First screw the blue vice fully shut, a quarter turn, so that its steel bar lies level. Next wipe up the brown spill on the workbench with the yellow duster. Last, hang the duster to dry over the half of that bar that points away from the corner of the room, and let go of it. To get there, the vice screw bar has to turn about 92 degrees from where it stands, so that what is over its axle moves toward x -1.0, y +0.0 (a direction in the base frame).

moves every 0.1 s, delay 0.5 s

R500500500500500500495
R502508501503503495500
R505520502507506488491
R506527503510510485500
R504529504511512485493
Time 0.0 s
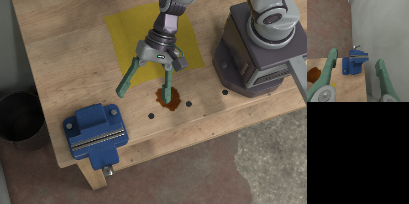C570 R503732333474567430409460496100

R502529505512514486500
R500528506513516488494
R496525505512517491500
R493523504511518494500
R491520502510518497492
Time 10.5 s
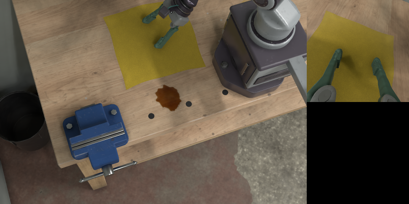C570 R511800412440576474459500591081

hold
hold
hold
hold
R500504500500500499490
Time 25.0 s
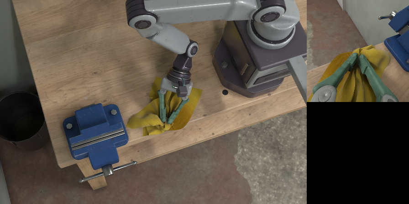C570 R522800341478563425404501528002

hold
hold
R496490498511501501500
R495480497523501501500
R497479497528500499500
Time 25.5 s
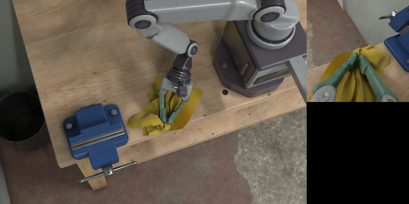C570 R522800341478563425404501528002

R497481498527502497500
R495474495525507498500
R494466491522512501500
R494465488514518504500
R493468487506522506500
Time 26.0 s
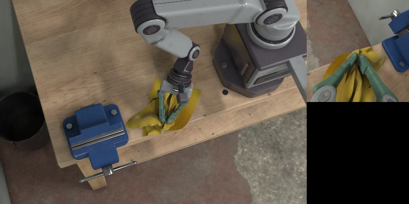C570 R520792340478583448404492527002

R493474488500524508500
R493478489496525511500
R494481491494524512500
R494484492492524512500
R494486492491524510500
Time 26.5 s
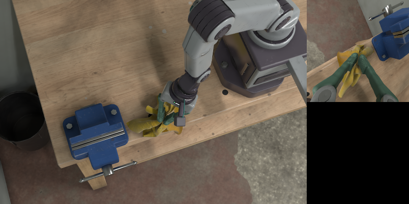C570 R518777335466592479414479547002

R494487492491525508500
R495488491491526506500
R496490492491526505500
R497491493490525505500
R497492494490525505500
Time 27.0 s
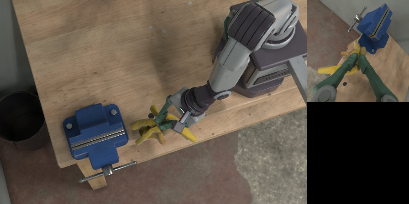C570 R515766329441580490452475584002

R497493494490526505500
R497494495490526505500
R498495495490526505500
R498496496491526504500
R498497496491525504500
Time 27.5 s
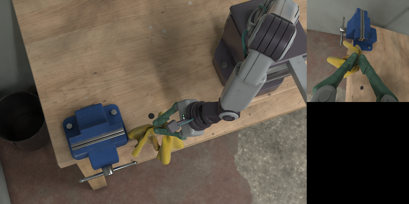C570 R513762325433574505494488599002

R499498497491525504500
R500498497491526503500
R500499497492527502500
R500500498493527502500
R500500499493527501500
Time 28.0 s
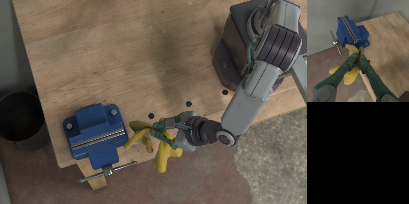C570 R511759322435572526545509589002

R501499499493527501500
R501499499493526501500
R501500499496517500500
R500500499498507500500
hold
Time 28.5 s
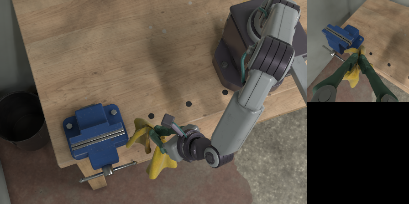C570 R511758320451575544581522554002

hold
hold
hold
hold
hold
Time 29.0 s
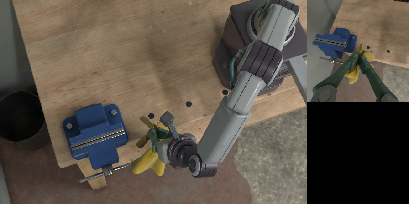C570 R512758320461577549591524534002

hold
hold
hold
hold
hold
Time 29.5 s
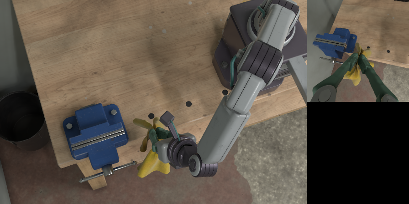C570 R512758320460577549591524535002

hold
R486501497
R472502493
R466503492
R466504491
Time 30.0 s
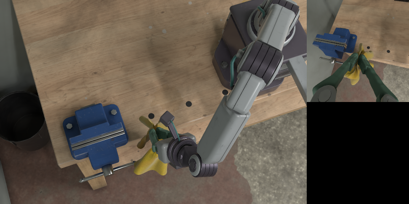C570 R512758320460577549591524535002

R471510491499499500500
R477517490498498500500
R485522490497497500500
R491526490496497500500
R494527490495497500500
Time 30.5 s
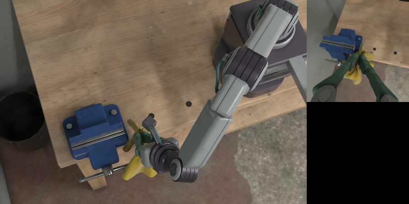C570 R497760316461578549591524534002

R495527490495497500500
R496523488495497500500
R497519486496498499500
R498515484496498499500
R499512485496497500500
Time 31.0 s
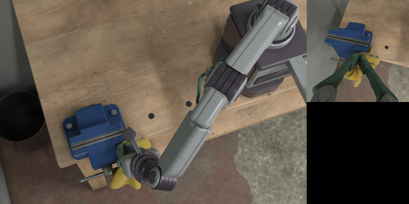C570 R491773310459581543589526537002

R500512493
R500513502499499500500
R500513508
R501511510
R501507507
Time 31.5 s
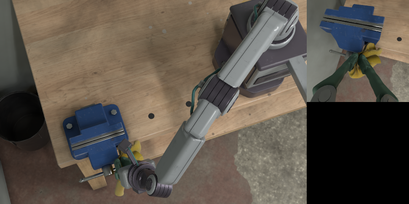C570 R489782303458584535588528539002

hold
hold
hold
hold
hold
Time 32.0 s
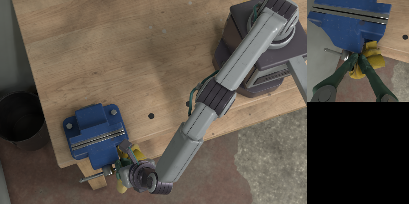C570 R490787306458584534588528539002

hold
hold
hold
hold
R498501498
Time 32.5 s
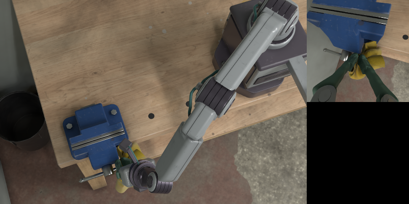C570 R490787306458584534588528539002

R496500495
R495500493
R495500492
R494499492
R495499493
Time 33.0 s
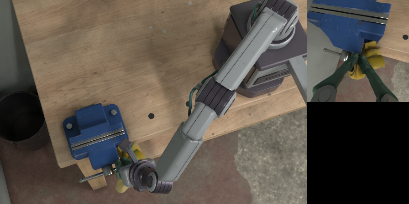C570 R489787306458584535588528539002

R497500496
R499500498
hold
hold
hold
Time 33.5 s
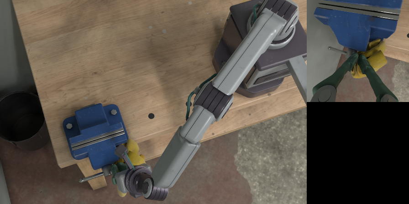C570 R487787302458584535588527539002

hold
hold
hold
hold
hold
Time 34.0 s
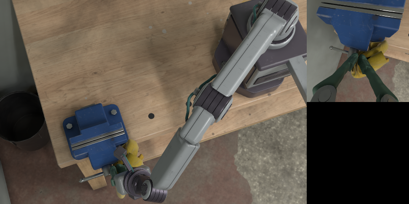C570 R486787302458584535588528539002

hold
hold
hold
hold
R499500499500500500513
